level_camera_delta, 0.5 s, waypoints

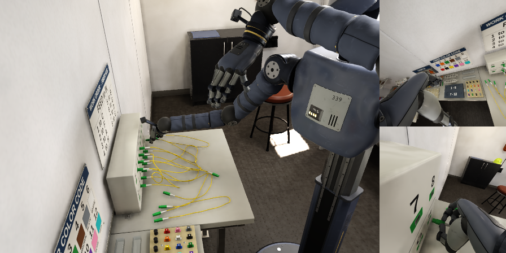R -247 846 1228, -44 90 4, -1 -5 100, 0, tips 18 36 106, 19 56 108, 7 44 63, -10 43 56, -22 42 51. L 89 316 657, 0 100 0, 84 0 54, 96, tips 15 12 123, 21 -106 124, 4 -106 125, -13 -107 122, -28 -104 102. Base. Camera 1787, -2 53 85, 100 5 0

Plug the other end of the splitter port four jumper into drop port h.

R490500498500500500501t502519488i504482487m500500500r500500500l500500500 L500500500 B500500500
